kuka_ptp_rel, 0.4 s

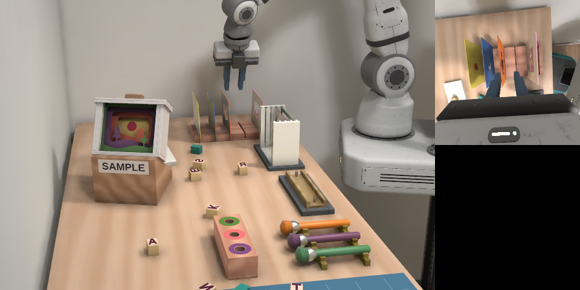R joints -17 7 124 -26 51 106, 457 45 951, 11 -32 -94, -95 -30 0, 26. Torso joints 414. Camera 249 1658 1364, 15 -93 -34, -99 -15 -1

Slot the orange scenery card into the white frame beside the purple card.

PTP_REL {A1 2.45, A2 1.97, A3 -0.81, A4 -0.46, A5 -1.79, A6 -1.59}
